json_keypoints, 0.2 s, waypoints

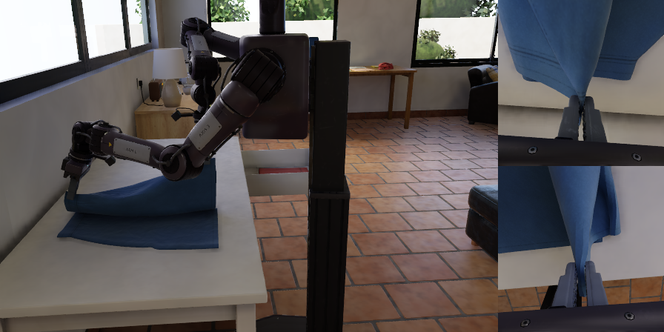R 269 -50 365, -1 0 -100, 18 -98 -1, 10. L 678 60 278, 34 7 -94, -18 98 1, 5. Base. Camera -30 1231 771, 12 -94 -31, -99 -12 -2
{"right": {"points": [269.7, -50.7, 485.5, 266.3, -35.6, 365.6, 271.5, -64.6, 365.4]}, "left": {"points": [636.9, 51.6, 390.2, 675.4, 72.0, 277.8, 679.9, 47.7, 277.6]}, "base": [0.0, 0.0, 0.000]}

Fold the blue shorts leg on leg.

{"right": {"points": [268.4, -48.9, 486.0, 265.4, -36.0, 366.1, 269.9, -61.1, 366.0]}, "left": {"points": [635.9, 53.6, 390.6, 674.9, 71.6, 278.1, 678.6, 51.9, 278.0]}, "base": [0.1, -0.7, 0.000]}
